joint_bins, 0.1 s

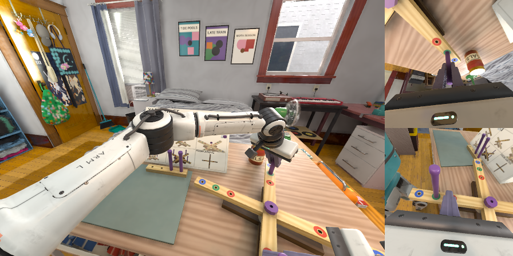R joints 109 66 -123 132 120 -29 135, 343 -67 88, 7 78 -63, 100 -8 1, 0. L joints 98 1 -96 59 82 -58 32, 657 -96 131, 49 -30 -82, 51 86 -1, 15. Torso joints 349. Base. Camera 151 38 477, 82 37 -43, 41 -91 0

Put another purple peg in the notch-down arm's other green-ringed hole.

130 129 129 129 128 126 129 0 129 129 128 130 128 127 129 15 128 128 128 128
